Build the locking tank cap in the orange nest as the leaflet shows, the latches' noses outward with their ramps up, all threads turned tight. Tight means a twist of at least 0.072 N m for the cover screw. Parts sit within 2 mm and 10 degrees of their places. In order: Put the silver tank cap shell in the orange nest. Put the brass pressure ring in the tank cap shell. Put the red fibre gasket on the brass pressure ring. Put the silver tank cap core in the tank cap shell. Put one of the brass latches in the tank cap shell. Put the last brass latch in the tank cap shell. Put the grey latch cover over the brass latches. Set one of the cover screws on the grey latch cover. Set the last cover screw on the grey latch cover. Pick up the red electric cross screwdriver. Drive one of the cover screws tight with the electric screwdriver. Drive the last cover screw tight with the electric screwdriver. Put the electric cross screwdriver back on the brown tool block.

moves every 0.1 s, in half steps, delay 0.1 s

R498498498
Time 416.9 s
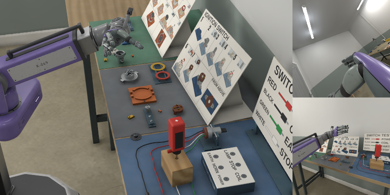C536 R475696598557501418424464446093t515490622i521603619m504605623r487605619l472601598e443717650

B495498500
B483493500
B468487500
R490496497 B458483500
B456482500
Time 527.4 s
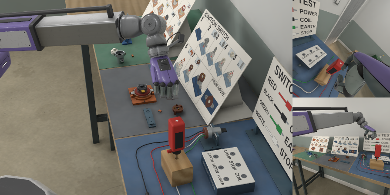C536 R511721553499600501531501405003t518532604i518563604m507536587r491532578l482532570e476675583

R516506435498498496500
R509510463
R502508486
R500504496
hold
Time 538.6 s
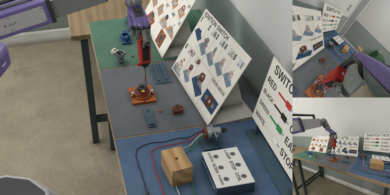C536 R489724654499600503531503405036t516519622i524570623m507570622r492529564l483531556e453678670

hold
hold
hold
hold
hold
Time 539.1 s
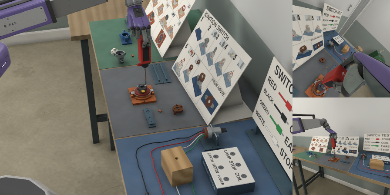C536 R489724654499600503531503405036t516519622i524570623m507570622r492529564l483531556e453678670

hold
hold
hold
Rt504540483m498480493
hold
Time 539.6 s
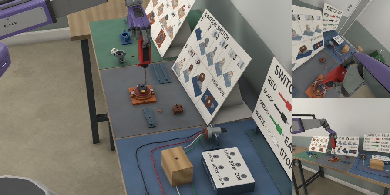C536 R489724654499600503531503405036t516519622i524570623m507570622r492529564l483531556e453678670

hold
hold
hold
hold
hold
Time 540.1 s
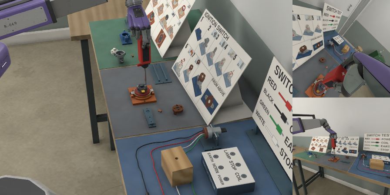C536 R489724654499600503531503405036t515520622i523570623m506570623r492529564l483531556e453678670

hold
hold
hold
hold
hold
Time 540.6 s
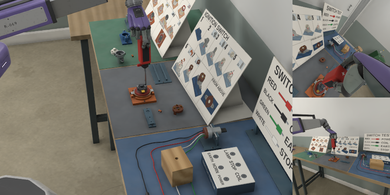C536 R489724654499600503531503405036t515520622i523570623m506570623r492529564l483531556e453678670

hold
hold
hold
hold
hold
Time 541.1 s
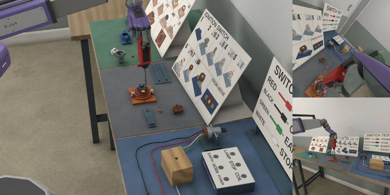C536 R489725654499600503532503405036t514520622i524570623m506571623r492529564l483531556e453678670

Rm500479491
hold
hold
Rt515540483i497482495m497477490
hold
